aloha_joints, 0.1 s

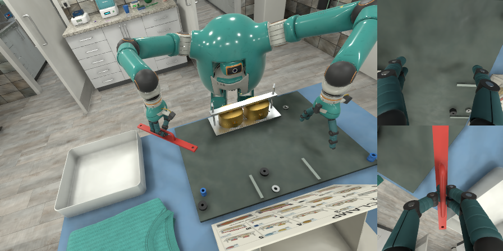R joints 129 64 -95 77 110 -91 62, 587 -235 131, -1 -4 -100, 92 -39 1, 0, tips 0 0 142, 12 1 144, -12 1 144. L joints 135 83 -113 97 -68 76 57, 525 329 71, 0 -1 -100, 92 39 0, 126, tips 0 75 146, 12 -74 146, -12 -74 146. Torso joints 399. Base. Camera 1095 55 686, -68 -24 -70, -17 97 -18
[2.355, 1.441, -1.981, 1.686, -1.195, 1.320, 0.996, 1.00, 0.000, 0.075, 0.146, 0.012, -0.074, 0.146, -0.012, -0.074, 0.146, 2.256, 1.111, -1.652, 1.351, 1.920, -1.585, 1.085, 0.00, 0.000, 0.000, 0.142, 0.012, 0.001, 0.144, -0.012, 0.001, 0.144, 0.399, 0.000, 0.000, 0.000]

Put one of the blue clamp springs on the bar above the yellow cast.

[2.355, 1.444, -1.979, 1.680, -1.193, 1.324, 0.989, 0.94, 0.000, 0.066, 0.146, 0.012, -0.065, 0.146, -0.012, -0.065, 0.146, 2.259, 1.112, -1.651, 1.352, 1.920, -1.587, 1.085, 0.00, 0.000, 0.022, 0.125, 0.012, -0.017, 0.133, -0.012, -0.017, 0.133, 0.400, 0.000, 0.000, 0.000]
